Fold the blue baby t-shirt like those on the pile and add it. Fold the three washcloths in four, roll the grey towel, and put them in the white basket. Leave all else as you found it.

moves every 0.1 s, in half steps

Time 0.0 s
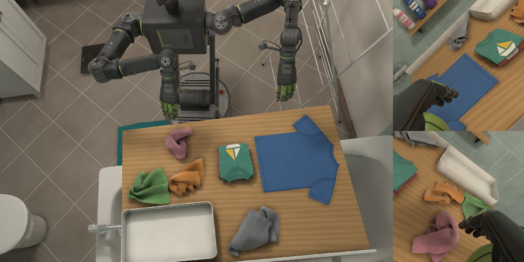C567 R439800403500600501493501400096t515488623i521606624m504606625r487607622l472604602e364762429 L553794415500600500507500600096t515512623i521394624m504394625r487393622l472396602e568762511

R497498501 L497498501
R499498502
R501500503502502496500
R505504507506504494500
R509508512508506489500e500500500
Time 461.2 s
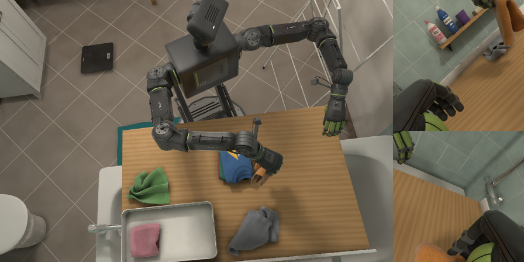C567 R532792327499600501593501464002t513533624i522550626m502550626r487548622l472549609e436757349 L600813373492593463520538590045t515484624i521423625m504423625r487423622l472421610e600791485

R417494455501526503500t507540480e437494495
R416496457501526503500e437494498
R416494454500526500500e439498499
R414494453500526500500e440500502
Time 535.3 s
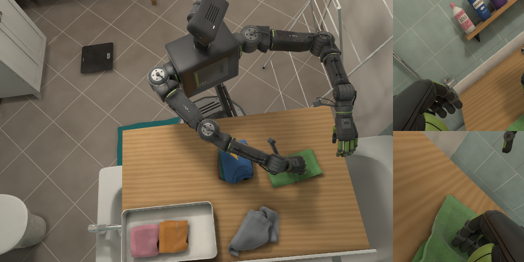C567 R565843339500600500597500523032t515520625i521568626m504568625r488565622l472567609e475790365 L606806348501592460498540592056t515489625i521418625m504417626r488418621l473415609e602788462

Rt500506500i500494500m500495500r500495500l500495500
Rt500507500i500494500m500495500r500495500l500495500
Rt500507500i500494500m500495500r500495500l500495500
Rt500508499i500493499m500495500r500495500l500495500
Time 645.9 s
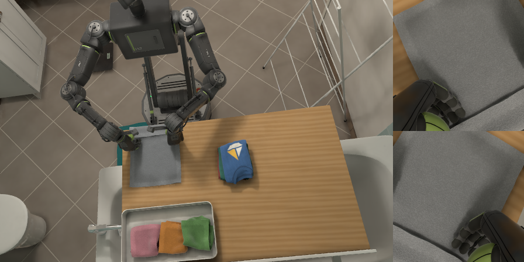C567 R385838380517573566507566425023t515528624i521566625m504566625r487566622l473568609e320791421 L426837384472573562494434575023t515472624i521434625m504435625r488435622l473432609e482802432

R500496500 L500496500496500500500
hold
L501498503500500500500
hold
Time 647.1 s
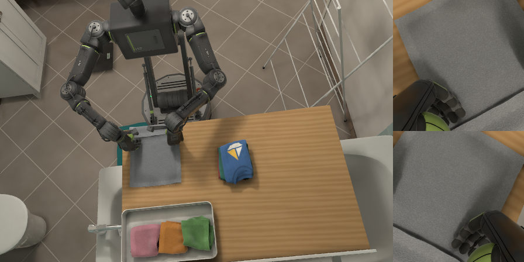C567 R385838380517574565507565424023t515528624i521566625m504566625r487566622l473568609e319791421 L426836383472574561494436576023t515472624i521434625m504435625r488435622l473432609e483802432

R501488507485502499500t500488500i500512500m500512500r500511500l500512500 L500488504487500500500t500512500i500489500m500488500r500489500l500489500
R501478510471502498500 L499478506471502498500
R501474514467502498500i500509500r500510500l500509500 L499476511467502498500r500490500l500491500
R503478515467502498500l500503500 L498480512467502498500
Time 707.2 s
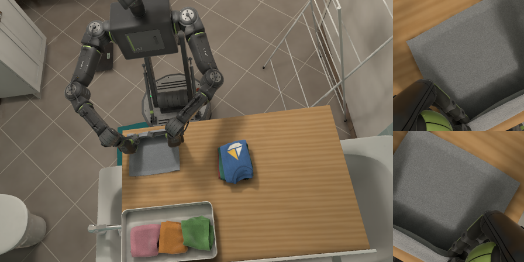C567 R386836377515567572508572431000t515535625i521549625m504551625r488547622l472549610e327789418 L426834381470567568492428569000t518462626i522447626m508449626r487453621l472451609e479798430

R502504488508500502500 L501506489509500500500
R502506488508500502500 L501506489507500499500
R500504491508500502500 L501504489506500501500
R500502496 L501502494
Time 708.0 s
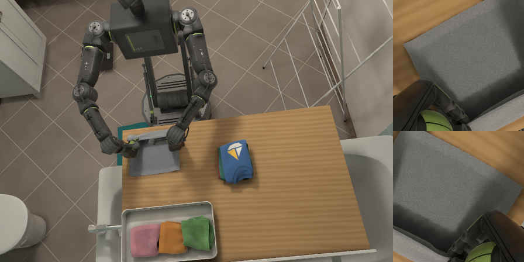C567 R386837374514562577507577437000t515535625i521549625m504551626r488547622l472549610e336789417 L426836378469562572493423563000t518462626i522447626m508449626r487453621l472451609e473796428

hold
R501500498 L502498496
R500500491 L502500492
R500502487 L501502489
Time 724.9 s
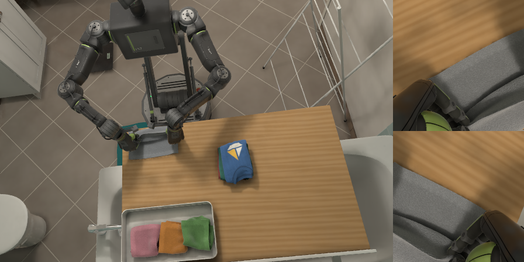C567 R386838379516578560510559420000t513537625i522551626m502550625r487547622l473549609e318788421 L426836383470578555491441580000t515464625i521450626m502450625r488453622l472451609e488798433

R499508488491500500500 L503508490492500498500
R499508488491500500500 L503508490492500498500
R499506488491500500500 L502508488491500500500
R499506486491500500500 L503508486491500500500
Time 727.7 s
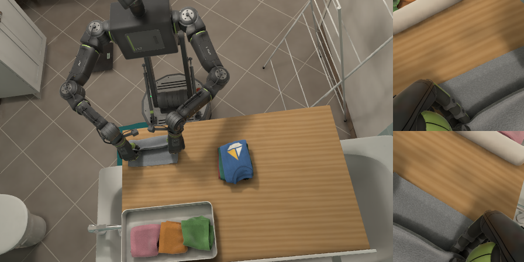C567 R387840364519589541511539409004t514537624i520557626m503556625r487557623l471558610e320789420 L428838368473590535489461591002t517462624i523445626m505444625r487444623l471441610e487798433

R500492496489500499500t502483500i502518499m501515499r500517500l500515500e492492502 L500494496490500497500t498517500i499481499m499486499r500483500l501484500
R502492496489500499500t501483501i501516499m501514500r501510499l501508499 L500494496492500498500t497519501i498483499m498484500r500490499
R502494496t500493500i501506500m501506500l501506499 L499492497493500501500t499508500i498493499m499492500r500497498l501495499
R501496498494500499500t500499500 L501494498493500501500t500501500i499499500m500497500
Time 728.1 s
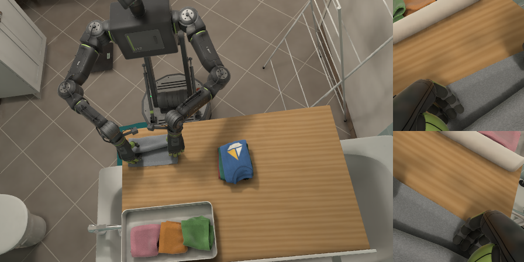C567 R388839362519592535511534407037t515521624i521573625m504572625r487571622l472572609e319788421 L428837367473592530489466594037t515479624i521427625m504428625r487429622l472428609e487798433

R500494500494500499500i500498500 L501494498494500499500
R500492500494500499500 L500492500494500499500l500499500
R501482503491500500500t500501500 L498482504489500499500
R500470504485500499500 L499470506485500499500
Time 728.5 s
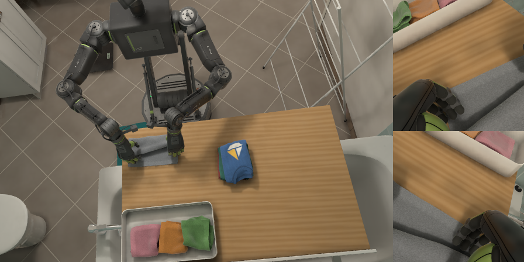C567 R388836362520594529511527405035t515522624i521571625m504572625r487571622l472574609e317787421 L428835367475594523489473596034t515478624i521428625m504429625r487428621l472426609e489798434

R499460511479500498500 L501460512480500498500
R498454520476500498500 L499454518476500498500e527484510
R498456529474500497500 L496456528474500497500
R498464533477500497500 L497464535477500497500
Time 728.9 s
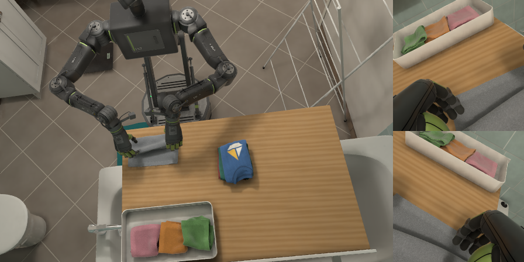C567 R387828366521597511512509401035t515522624i521571625m504572625r487571622l472574609e309784425 L428826370477597506488491599034t515478624i521428625m504429625r487428621l472426609e495795436

R497480523486500497500 L498478524487500500500
R498492508
hold
hold
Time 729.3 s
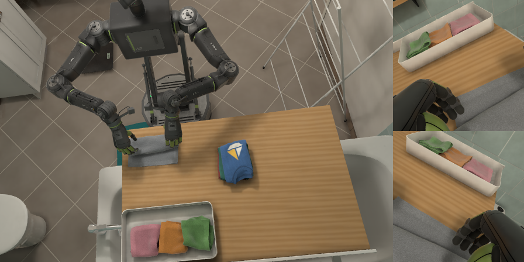C567 R387826367523597507512505401035t515522624i521571625m504572625r487571622l472574609e306784426 L427824372477597502488495599034t515478624i521428625m504429625r487428621l472426609e497795438

R501498503
hold
hold
R500498504
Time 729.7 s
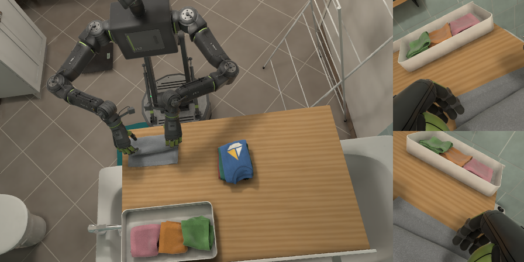C567 R387826367523597508512505401035t515522624i521571625m504572625r487571622l472574609e306784426 L427824372476597503488495599034t515478624i521428625m504429625r487428621l472426609e497795438

hold
R501498503
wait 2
R497498505497500501500t500487500i500513500m500513500r500513500l500513500 L495500504498500499500t500512500i500488500m500487500r500487500l500488500
R495500509t500475500i500525500m500523500r500524500l500522498 L493502508496500500500t500524500i500476500m500477500r501480501l500480498
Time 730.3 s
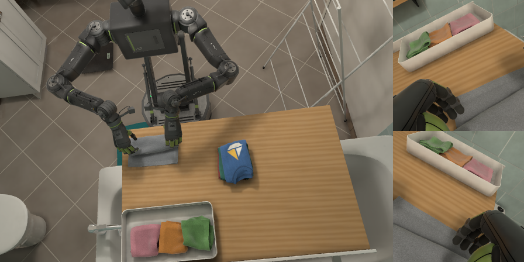C567 R387826368522597507512504401040t515520624i521574625m504574625r487574622l472577609e306784427 L427825372477597502488495599039t515480624i521426625m504426625r487426622l472423609e497795438

R496502507496500500500t500472500i500529500m500531500r501527501l499526494 L493502508496500500500t500532499i500471500m500469500r501474501l499476495
R499502506t500479499m500523500r500520500l500517493 L498502508496500500500m500478500r500479500l500483494
R501502507496500500500t500488498r500511499 L499502506496500500500m500487500
R502502505496500500500i500504499r500507499 L502502505496500500500i500496499r500492499l501495497
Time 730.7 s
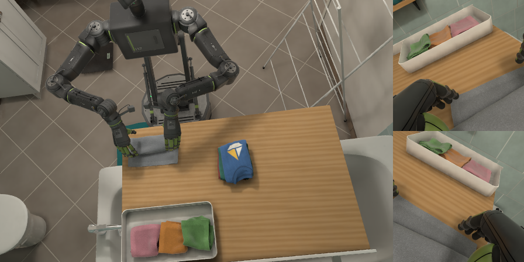C567 R386827369522597504512501401096t515491624i521603625m504606626r488603622l472601604e304785428 L426825373477597499488498599096t515511623i521397625m504395625r488397622l472400604e498796438

R502502505496500500500 L502502505496500498500
R499504506496500498500 L500502504496500498500
R499504506496500498500t500499500 L500502504496500500500
R500502504496500500500 L499502506496500500500
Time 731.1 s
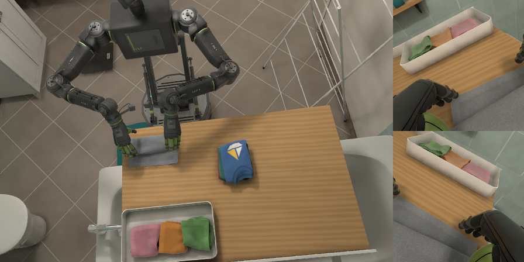C567 R386828369523597501512498401096t515488623i521605624m504606626r488607622l473601604e303786428 L426826374478597496488502599096t515512623i521395625m504394626r488393622l473397603e499797439

R500502504496500500500 L499502506496500500500
R500502504496500500500e494496503 L500502504496500500500
R499502506496500500500 L502502505496500500500
R502500505496500500500 L501502507496500500500
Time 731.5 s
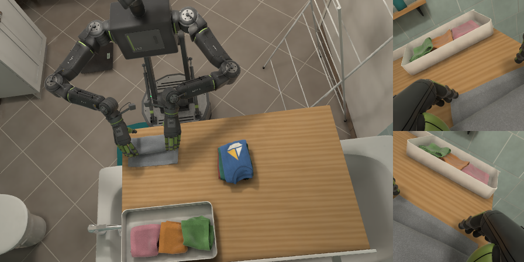C567 R386829370523597498512495401096t515487623i521605624m504606626r488607622l472602604e302786429 L426827374478597493488505599096t515512623i521395625m504394626r488393622l473397603e499798440

R502502505496500500500 L499502506496500500500
R500502504496500500500 L500502504496500500500
R497502505496500500500 L500502504496500500500
R499502506496500500500 L500502504496500500500
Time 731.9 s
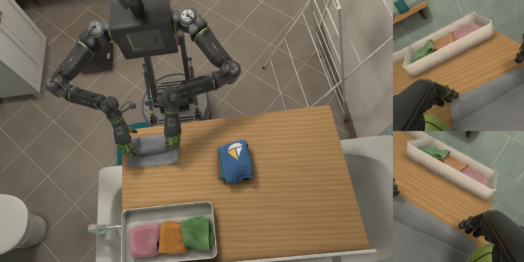C567 R386830371524597495512492401096t515487623i521605624m504606626r488607622l472602604e301787430 L426828375478597489488508599096t515512623i521395625m504394626r488393622l473397603e500799441

R500502504496500500500 L500502504496500500500
R502504505 L502504505496500498500
R500512504498500499500 L500512504498500499500
R501522503 L500520504
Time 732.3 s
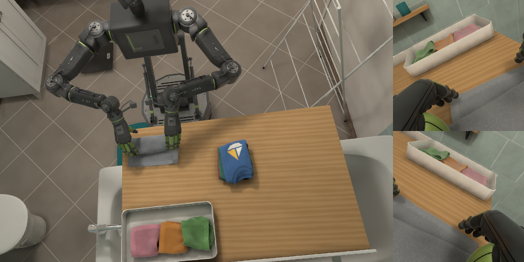C567 R386832371524597492512489401096t515487623i521605624m504606626r488607622l472602604e301788430 L426830375479597487489511599096t515512623i521395625m504394626r488393622l473397603e501800441

R499528502 L501528503
R501530503 L499530502
R501530503 L499530502
R502526501 L499526502
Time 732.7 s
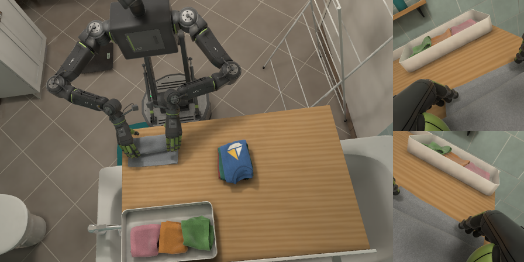C567 R386838371524597492512489401096t515487623i521605624m504606626r488607622l472602604e301792431 L426837375479597487489511599096t515512623i521395625m504394626r488393622l473397603e500804443

R499520502 L501522503
R499514502 L501516503e502500501
R499508502 Le502498501
hold
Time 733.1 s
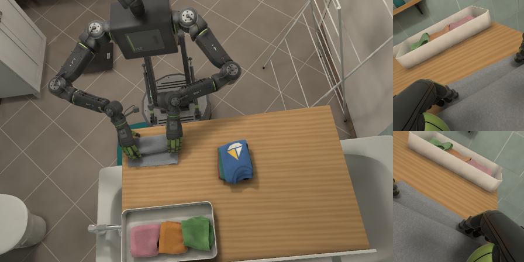C567 R386842371524597492512489401096t515487623i521605624m504606626r488607622l472602604e301794431 L426841375479597487488511599096t515512623i521395625m504394626r488393622l473397603e501805443

hold
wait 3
R500498500
hold
hold
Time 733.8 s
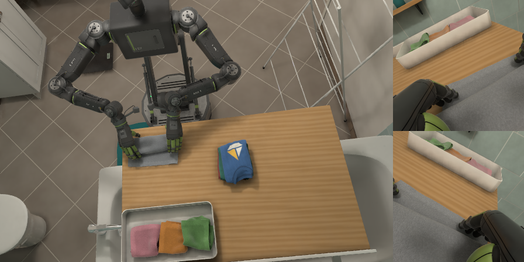C567 R386842371524597492512489401096t515487623i521605624m504606626r488607622l472602604e301794431 L426841375479597487488511599096t515512623i521395625m504394626r488393622l473397603e501805443

hold
Rt500512502i500488501m500488500r500488500l500489505 L500498504t500484502i500512501m500512500r500512500l500510505
R500498504
R501498507t500513501i500488500m500489500r500489500l500489504 L500500504t500486501i500512500m500511500r500511500l500510505
Rt500510500i500490500m500489500r500489500l500488501 L499500506t500492499i500509499m500511499r500511500l500511502
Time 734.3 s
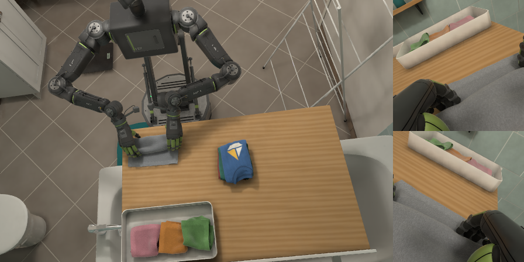C567 R386842371524597492512489401079t515500625i521592626m504595626r488595622l473590609e301794431 L426841376479597487488511599075t515496625i521408626m504405626r488405622l472407608e501805443

R500498504t500509500i500489500m500489500r500488500l500489500 L501498507498500499500t500492499i500510500m500512500r500511500l500511501
R499498506498500499500t500510500i500489500m500488500r500489500l500492499 L501498507t500489500i500512500m500512500r500511500l500513500
R499498506t500509500i500489500m500488500r500488500 Lt500488500i500512500m500512500r500511500l500505500
R501498507t500509500i500494500m500488500r500489500l500496500 L500498504t500499500i500503500m500505500r500506500
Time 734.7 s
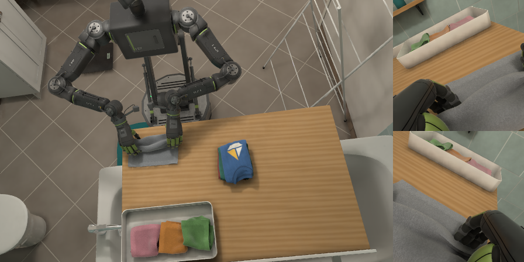C567 R386842372524597492512489401054t515511625i521579626m504580626r488581622l473578609e300794432 L426841377479597486488511599049t515485625i521422625m504420625r488419622l473421609e501806444

Rt500509500i500495500m500494500r500495500 L499498506t501486498i500507499m500504499r500506500l500502500
R500498504t500504499i500495499m500498499r500493500l500495500 L499498506t502471492i500515497m500508498r500506500l500505500
R499498506499500502500t501520496i499486497m500494498r500493500l500494500 L500498504t503461487i500521495m500511497l500505500
Rt503533490i499478495m500488497r500492500l500493500 L502498505t503470488i500518495m500512497r500507500l500507500
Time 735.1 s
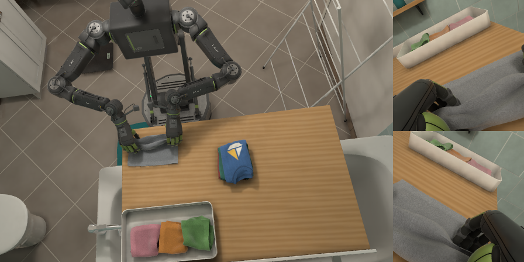C567 R386842373524597492512488401040t515518624i521573625m504574625r488573622l473574609e300795432 L426841378479597486489511599020t517465621i521433624m504427624r488426622l472424609e501806444

R500498504t503533489i499480495m500487497r500494500l500494500 L501498507497500501500t501488496i500511498m500508499r500508500l500508500
R499498506t501518494i500487497m500490498r500493500l500493500 Lt499498500i499508499m500505500r500507500l500507500
R499498506t500508498i500491499m500494500r500493500l500493500 L499500506t499503503i499505500m500504501r500506500l500505500
R499498506498500499500t500503499i500494499m500496500r500494500l500494500 Lt498505503r500505500l500504500
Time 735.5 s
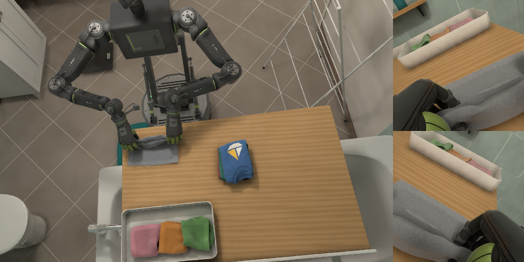C567 R386842374524597491512488401013t517535622i521561624m504563624r488563622l472564609e300795432 L426841378479597485488513599009t517459620i521435625m504433624r488435622l472433609e502806444

R501498507t499502500i500494499m500496500r500494499l500495500 L500498504t498506503i500503500r500504499l500504500
Rt499501500i500495499r500495499l500496500 L501498507t499504502m500502500r500504499l500504500
R500500504t499499501i500496500m500498500 Lt499504501
R499500506t499499500i500497500 L500498504i500501500
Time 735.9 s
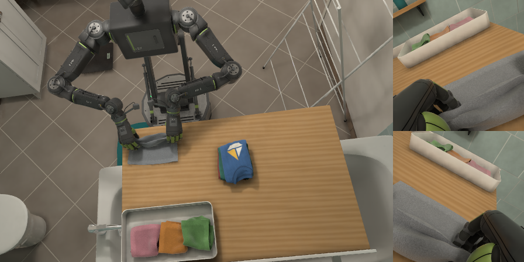C567 R386842375524597490512487402016t517531623i521561625m504562625r488558622l472558609e299795432 L426841379479597485488512599015t516466623i521437625m504435625r488439621l472438609e502806445

R499500506t499499500r500498500l500499500 L500498504t499502500r500502500l500501500
R499500506t499500500m500498500r500498500 L499498506
R500500504i500498500r500498500 Lt500502501
Rt499500500m500499500 Li501500500
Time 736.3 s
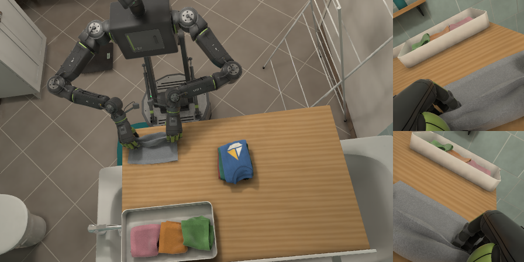C567 R386842375524597490512487402018t516527624i521560626m504561625r488556622l472557609e299795433 L425841380479597485488512599018t515469624i521437625m504436625r488441622l472439609e502806445

Rr500498500l500499500
Rt499501500m500499500
hold
R501500503502500501500
R500498500512500502500 L501496498511500501500
R502496496523500503500 L502494496524500502500
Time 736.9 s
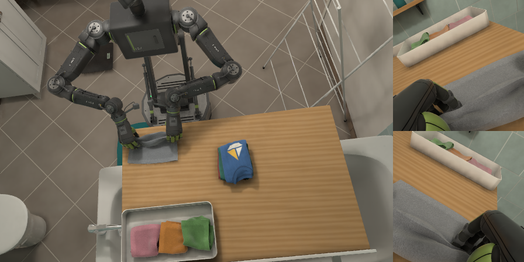C567 R386842375524597494512491401019t516527624i521560626m504561625r487555622l472556609e300794432 L426841380478597488488509599018t516470624i522437625m504436625r488441621l472439609e501806444

R501494494528500504500e519474481 L501492494530500503500
R501492494530500503500 L501492494529500504500
R500492496530500503500m500499500r500499499l500499500 L503492495528500504500
R502492496528500504500 L500492496529500502500e481478481
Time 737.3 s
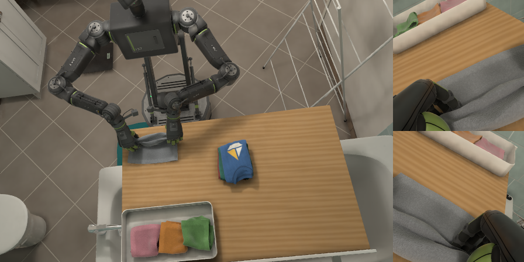C567 R386841374522597513512511401019t515526624i521559626m504560625r488555622l472556609e304789428 L426840379476597508488489599018t516470624i522437625m504436625r488441621l472439609e498802440

R503492495528500504500 L500494496530500503500
R501492494528500504500r500499500 L500494496528500504500
R500494496530500503500 L502496496529500502500
R502494496530500503500 L501494494529500502500
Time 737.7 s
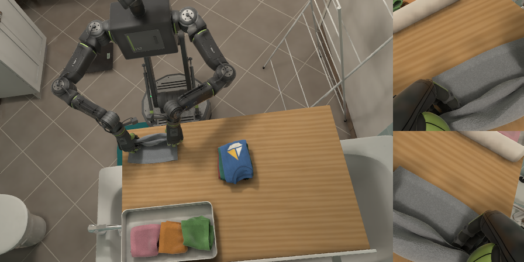C567 R386840374519591537511536407018t515526624i521559626m504560625r487554622l472555609e311788424 L426839379474591532489464593018t516470624i522437625m504436625r488441621l472439609e493799436

R502494496528500504500 L501494494528500504500
R502494496525500504500 L501496498528500504500
R501494498517500502500 L500496500517500502500
hold
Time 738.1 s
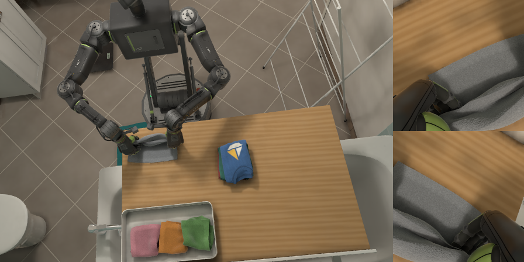C567 R386839373517583553510552415018t515526624i521559626m504560625r487554622l472555609e318787421 L426838378471583548490447585018t516470624i522437625m504436625r488441621l472439609e487798433

hold
hold
hold
R500496496494500499500t500502500 L502496496494500499500t499500500i499499500
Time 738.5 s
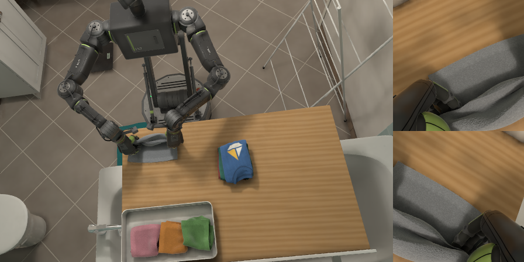C567 R386839373517583554510553416018t515526624i521559626m504560625r487554622l472555609e318787421 L426838378471583548490448585018t516470624i522437625m504436625r488441621l472439609e487797433

R500494491489500499500t500497501i500506501m500507501r499508502l499508502 L503492490489500499500t499506501i500493501m500494501r499493501l500493502
R501492489489500499500t500486501i500520501m500516501r499521502l498522503 L502490488489500499500t499517501i500482501m500483501r500484502l498481502
R501490489489500499500t500480500i500526500m500527500r500532500l501528501 L499492488489500499500t500524500i500477500m500481501r500473500l500475500
R501492489488500498500t500482499i500522499r501524499l501522498 L499494488488500498500t500520499i500481499m500483500l499479498
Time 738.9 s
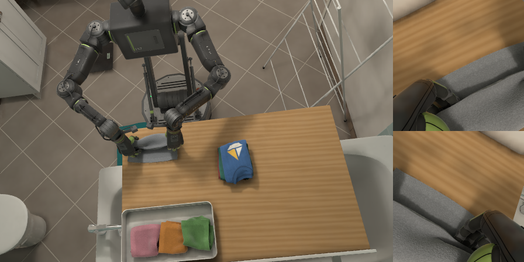C567 R386838370517587547511546412047t515515625i521577627m504576626r487574624l470576612e317787421 L426836375472587541490454588049t515484625i521421626m504421626r488425623l471421611e488797433

R501492489488500498500m500514499l501513497 L501492489488500498500i500490499m500489499r500486499l502488497
R499492488488500501500i500505499r500507499l501509497 L501492489489500499500r500494499
R501492489488500501500r500504499 L501492489488500501500m500498500
R501494489488500498500e498494499 L501492489487500500500l500497499
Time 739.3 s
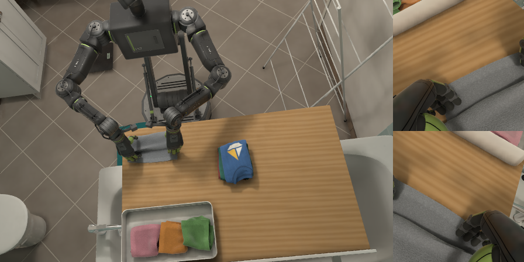C567 R387837367518590539511537408070t515504624i521589625m504589625r487589622l472591608e316786422 L426835372473590533489463592070t515496624i521411625m504411625r488411622l473412610e489797433

R501492489488500498500l501500500 L500492491488500498500
R501492489488500498500l500499501 L501494489489500499500
R501496489489500499500 L501496489489500499500
R501498489489502499500l499500500 L501498489489500499500
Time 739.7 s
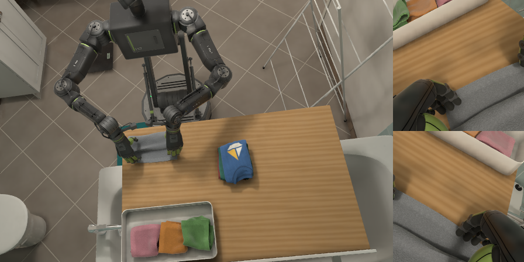C567 R387836364519593531512529405071t515504624i521589625m504589625r487590622l473591609e315786422 L427835369475593526489471595070t514496624i521411625m504411626r488411621l473410609e490797434

R501498489488500498500l500501500 L501498489487500500500
R501498489488500498500 L501498489487500500500
R501498489489500499500 L501498489489500499500
R501498489489500499500 L501498489489500499500
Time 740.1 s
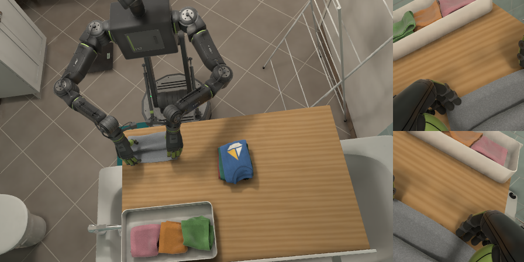C567 R387836361521595522512520403071t515504624i521589625m504590625r487590622l473591608e314786423 L427835365475595517489480597070t515496624i521411625m504411626r488411621l473410609e490797434

R501496489487500500500 L501496489488500498500
R502484492487500500500 L502484492488500498500e504492500
R500472496488500498500 L500470496487500500500e507484499
R500462504486500497500 L500462504484500500500
